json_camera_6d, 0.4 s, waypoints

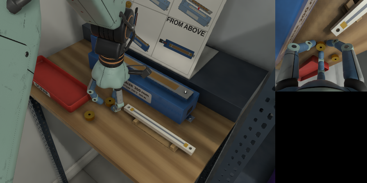R -79 26 684, -11 68 73, -47 61 -64, 35, tips 0 -25 146, 22 13 146, -22 13 147. Base. Camera 517, 4 -72 -70
{"arm": {"position": [-0.079, 0.026, 0.684], "rotation": [0.876, 0.411, -0.252, -0.470, 0.610, -0.638], "gripper": 0.035, "thumb": [0.000, -0.025, 0.146], "index": [0.022, 0.013, 0.146], "middle": [-0.022, 0.013, 0.147]}, "base": [0.000, 0.000, 0.000]}

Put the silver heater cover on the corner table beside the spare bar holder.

{"arm": {"position": [-0.072, -0.002, 0.663], "rotation": [0.689, 0.575, -0.441, -0.718, 0.460, -0.523], "gripper": 0.063, "thumb": [0.000, -0.039, 0.146], "index": [0.034, 0.020, 0.146], "middle": [-0.034, 0.020, 0.146]}, "base": [0.000, 0.000, 0.000]}
